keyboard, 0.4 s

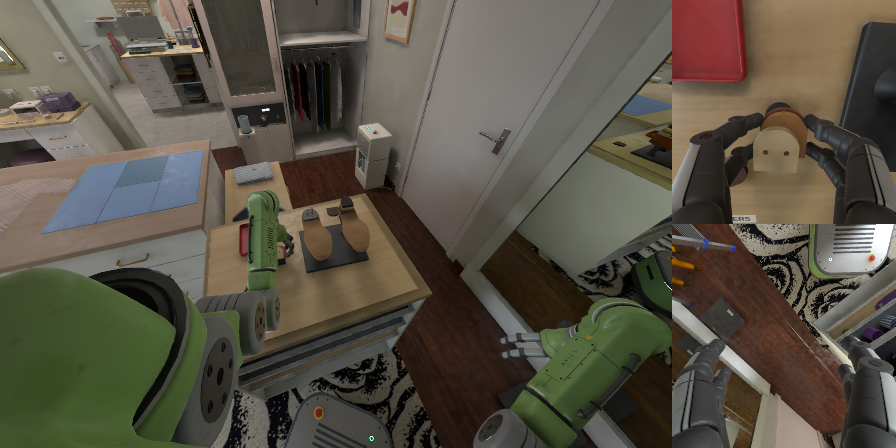R 528 675 142, 0 100 0, -94 0 34, 126, tips 18 -74 147, 18 74 147, -18 74 147, -18 -74 147. L -221 710 510, 0 100 0, 96 0 27, 43, tips 18 29 146, 18 -30 146, -18 -33 146, -18 32 146. Base. Head 20 47. Camera 774, 0 73 68, 100 0 0

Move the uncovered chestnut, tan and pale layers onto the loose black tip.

R> s1 L> a2 f8 s3 x15
